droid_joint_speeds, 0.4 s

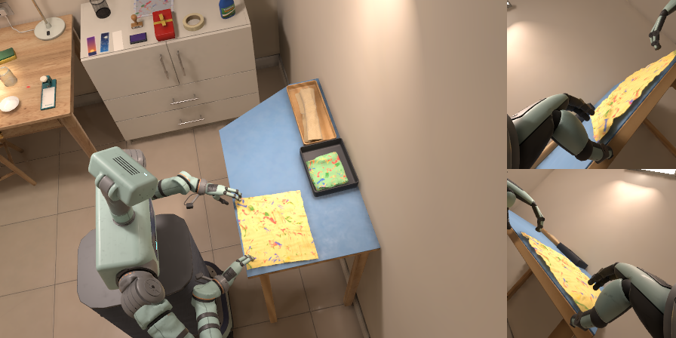R joints 49 67 -90 142 -22 -70 126, 370 -103 27, 48 39 -79, 73 33 60, 54, tips 12 6 105, 18 73 106, 3 73 106. L joints -20 11 -11 143 31 -46 5, 369 162 27, 56 -25 -79, -77 20 -60, 56, tips 13 -5 104, 18 -74 106, 3 -74 106. Torso joints 223. Base. Camera 434 -700 1616, 2 53 -85, 98 -18 -9

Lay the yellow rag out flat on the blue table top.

[-0.44, -0.09, 0.54, 0.08, 0.32, 0.09, -0.63, 0.22, 0.000, 0.000, 0.000, 0.000, 0.000, 0.000, 0.000, 0.000, 0.000, -0.05, -0.42, 0.01, 0.05, 0.00, -0.29, -0.26, 0.22, 0.000, 0.000, 0.000, 0.000, 0.000, 0.000, 0.000, 0.000, 0.000, 0.000, 0.000, 0.000, 0.000]
